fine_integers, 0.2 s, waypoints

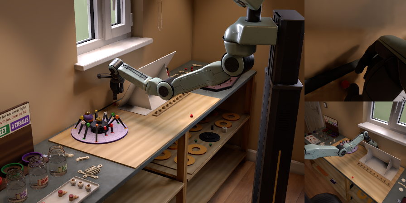R 714 -466 54, -1 0 -100, 15 -99 0, 13, tips 22 34 129, 23 79 131, 8 52 90, -13 48 80. Base. Camera 281 1857 979, 9 -92 -37, -100 -10 1
71382,-46634,5416,-31307,-2314,188,1307,2225,3352,12906,2342,7921,13082,798,5216,8958,-1315,4799,7988,0,0,0

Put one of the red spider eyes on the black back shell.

71620,-47014,4416,-31336,-2268,107,1362,2225,3350,12916,2331,7892,13100,796,5261,8964,-1315,4781,7935,1,0,1
